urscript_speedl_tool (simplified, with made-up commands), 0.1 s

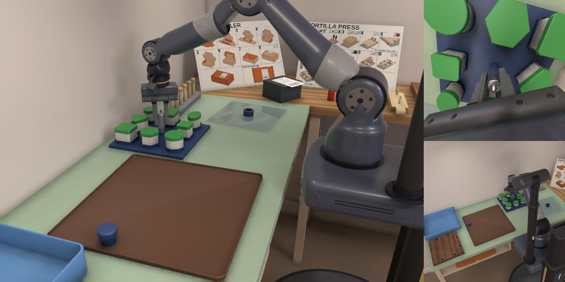R -163 477 1136, 0 100 0, -98 0 -18, 21. Base. Camera 537, 0 44 90, 100 0 0

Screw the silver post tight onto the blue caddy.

speedl(in_tool([0.000, 0.000, 0.000, -0.01, 0.00, 1.76]), a=5)
rq_move(235)
set_base([0.000, 0.000, 0.00])
